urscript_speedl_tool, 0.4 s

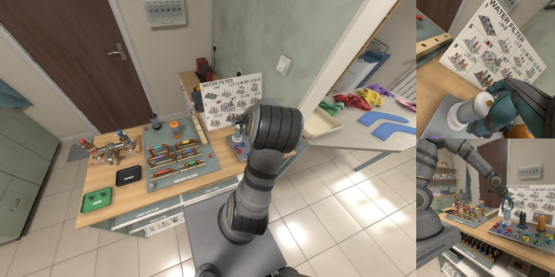R 179 570 543, 1 100 -1, -2 1 100, 60, tips 13 3 105, 18 76 105, 4 76 105. Base. Head -19 51. Camera 1543, 0 78 63, 100 0 0

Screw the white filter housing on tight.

speedl(in_tool([-0.003, 0.003, 0.000, -0.01, 0.00, -1.83]), a=5)
rq_move(64)
set_thumb([0.000, 0.000, 0.000])
set_index([0.000, 0.000, 0.000])
set_middle([0.000, 0.000, 0.000])
set_base([0.000, 0.000, 0.000])
set_head([0.00, 0.00])
